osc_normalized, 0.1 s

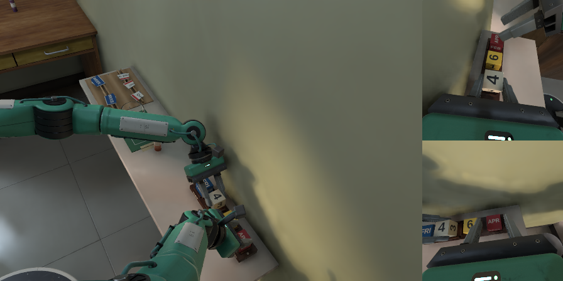R 663 -409 96, 70 -13 -70, -17 -99 1, 51. L 698 -276 63, -12 -70 -70, -99 17 1, 39. Camera 297 -626 894, 48 47 -74, 75 -66 7

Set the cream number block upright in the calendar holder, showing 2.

[0.000, 0.000, 0.000, 0.000, 0.000, 0.000, 0.08, 0.003, 0.003, -0.032, 0.000, 0.000, 0.000, 0.47]
